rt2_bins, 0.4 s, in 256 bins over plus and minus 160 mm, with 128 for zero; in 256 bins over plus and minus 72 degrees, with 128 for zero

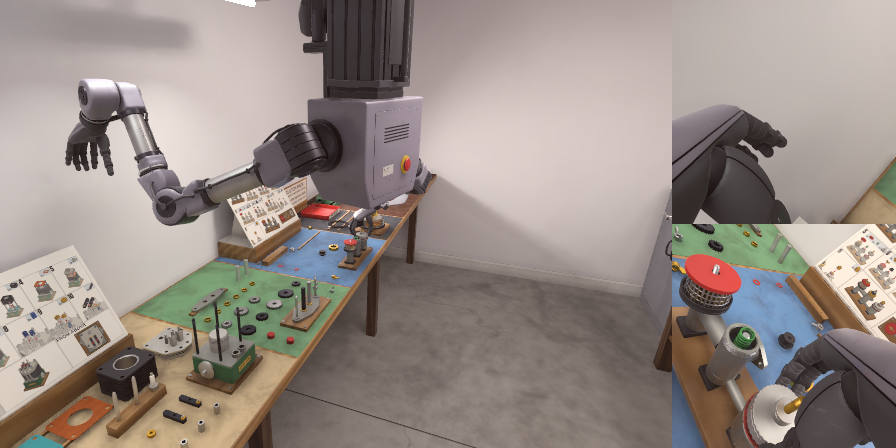R 385 -576 910, -2 -1 -100, 70 71 -2, 49, tips 14 14 124, 23 79 125, 5 77 125, -11 40 62, -27 38 56. L 593 425 1370, 0 0 -100, -100 0 0, 96, tips 15 12 123, 26 -105 124, 5 -106 125, -16 -106 122, -40 -102 103. Base. Camera -589 918 1618, 56 -75 -35, -80 -60 0

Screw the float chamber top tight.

0 128 129 128 128 128 66 164 128 127 128 128 128 128 128 128 128 128 128 126 128 128 126 128 128 128 128 128 128 0 128 128 128 128 128 128 128 128 128 128 128 128 128 128 128 128 128 128
